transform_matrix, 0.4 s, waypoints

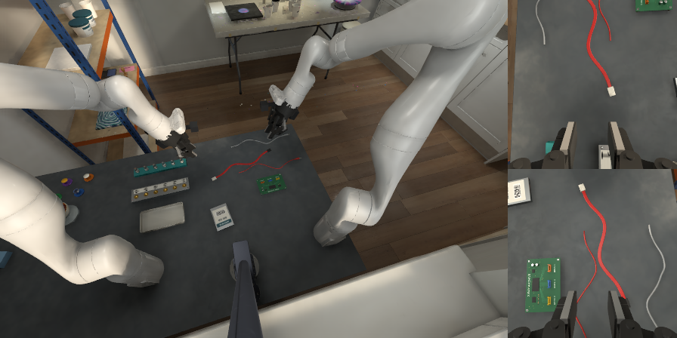R 438 -190 213, -6 43 -90, 100 2 -6, 29. L 414 123 205, 10 -34 -93, -99 -7 -9, 29. Camera -92 -14 812, 52 -11 -85, -20 -98 0
right matrix: 0.006 0.998 -0.064 0.438 0.900 0.022 0.435 -0.190 0.435 -0.060 -0.898 0.213; gripper: 0.029
left matrix: 0.031 -0.994 0.104 0.414 -0.937 -0.066 -0.343 0.123 0.348 -0.087 -0.934 0.205; gripper: 0.029

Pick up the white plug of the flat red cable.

right matrix: -0.093 0.979 -0.181 0.424 0.616 0.200 0.762 -0.055 0.782 -0.041 -0.622 0.122
left matrix: 0.189 -0.957 0.221 0.388 -0.729 -0.287 -0.621 0.100 0.658 -0.044 -0.752 0.088
